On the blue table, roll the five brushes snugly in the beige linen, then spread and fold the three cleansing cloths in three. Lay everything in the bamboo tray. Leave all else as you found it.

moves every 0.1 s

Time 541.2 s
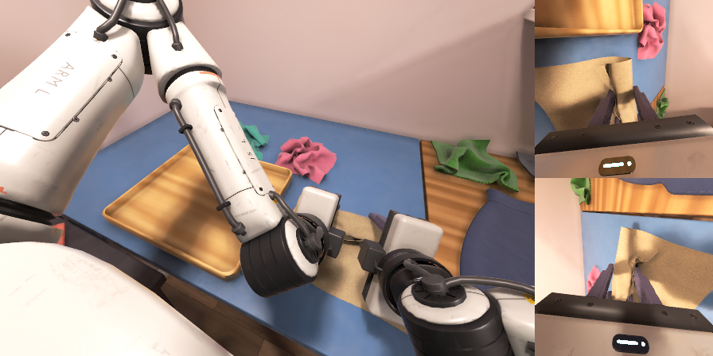C542 R552594312522561576475579444048e598512246 L534594321544561566526421556044e465511326 E532542

hold
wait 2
R500500499
R499498498500500500508
R499496497
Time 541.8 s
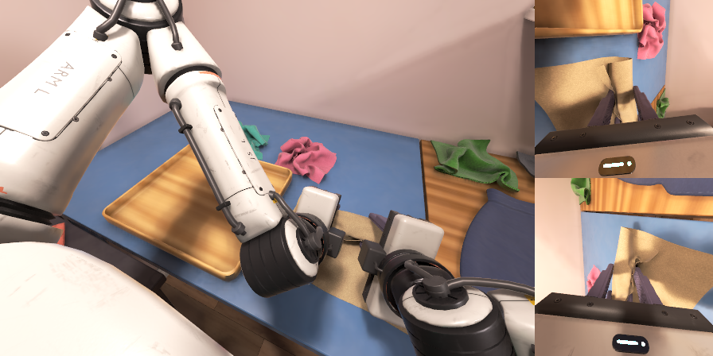C542 R551593312522561576475579444049e598511246 L534594321544561566526421556044e465511326 E532542

R498494495500500501509
R497491493499501501500
R496490491
R495491490498500501500
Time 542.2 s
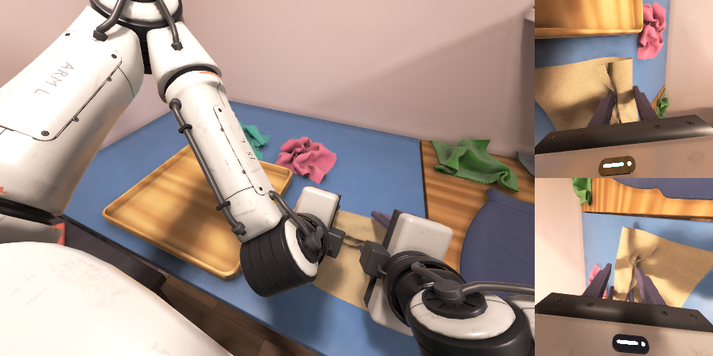C542 R550589308521562575473578443058e598509244 L534594321544561566526421556044e465511326 E532542

R496492491496500502500
R497492494493500503500
R498494497491500504500
R500496501488500505500
